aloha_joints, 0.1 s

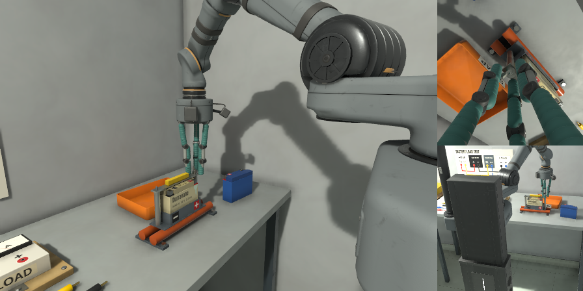R joints 23 -2 47 88 -14 53 -125, 599 -208 940, 0 1 -100, -100 0 0, 25. Torso joints 826. Base. Camera 149 358 1167, 54 -82 -21, -84 -55 1
[0.396, -0.034, 0.813, 1.543, -0.237, 0.922, -2.182, 0.20, 0.826, 0.000, 0.000, 0.000]

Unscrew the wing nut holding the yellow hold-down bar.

[0.397, -0.036, 0.791, 1.546, -0.243, 0.945, -2.184, 0.20, 0.826, 0.000, 0.000, 0.000]
